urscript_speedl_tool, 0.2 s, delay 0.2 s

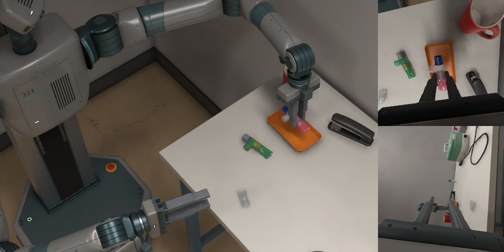R -40 1437 842, 93 1 37, -2 100 1, 44. L 253 1549 1186, 4 100 -8, 82 1 57, 25. Camera 1628, -5 80 60, 100 6 0

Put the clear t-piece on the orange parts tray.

speedl(in_tool([0.000, 0.000, 0.000, 0.00, 0.00, 0.00]), a=5) # right
rq_move(167) # right
speedl(in_tool([0.000, 0.002, 0.003, 0.00, 0.00, 0.00]), a=5) # left
rq_move(226) # left
